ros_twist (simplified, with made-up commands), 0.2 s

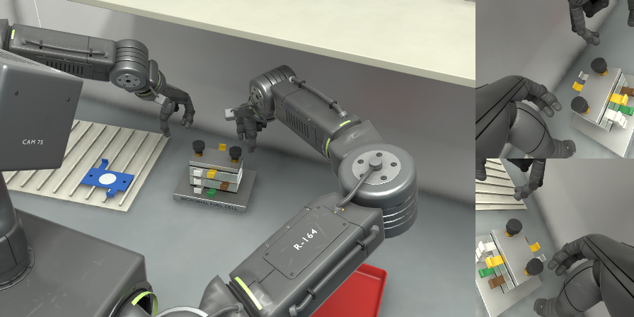R 605 -80 975, -1 -1 -100, 80 60 -2, 39, tips 13 13 105, 20 65 106, 5 66 105, -9 34 55, -18 33 50. L 582 74 979, -1 0 -100, -95 32 1, 39, tips 13 -13 105, 20 -65 106, 5 -66 105, -8 -34 55, -18 -32 50. Base. Camera -169 -349 1575, 74 27 -62, 38 -92 4

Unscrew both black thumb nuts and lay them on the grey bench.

right_twist: {linear: {x: 0.011, y: 0.023, z: -0.005}, angular: {x: 0.00, y: 0.00, z: 0.09}}
right_gripper: {position: 0.031}
right_thumb: {thumb_x: 0.000, thumb_y: 0.015, thumb_z: -0.003}
right_index: {index_x: 0.000, index_y: -0.008, index_z: -0.002}
right_middle: {middle_x: 0.000, middle_y: -0.008, middle_z: -0.003}
right_ring: {ring_x: 0.000, ring_y: 0.005, ring_z: -0.004}
right_little: {little_x: 0.000, little_y: 0.000, little_z: 0.000}
left_twist: {linear: {x: 0.010, y: -0.023, z: -0.010}, angular: {x: 0.01, y: 0.00, z: -0.04}}
left_gripper: {position: 0.031}
left_thumb: {thumb_x: 0.000, thumb_y: -0.015, thumb_z: -0.002}
left_index: {index_x: 0.000, index_y: 0.008, index_z: -0.002}
left_middle: {middle_x: 0.000, middle_y: 0.008, middle_z: -0.003}
left_ring: {ring_x: 0.000, ring_y: 0.002, ring_z: -0.005}
left_little: {little_x: 0.000, little_y: 0.000, little_z: 0.000}
cmd_vel: {linear: {x: 0.000, y: 0.000}, angular: {z: 0.00}}
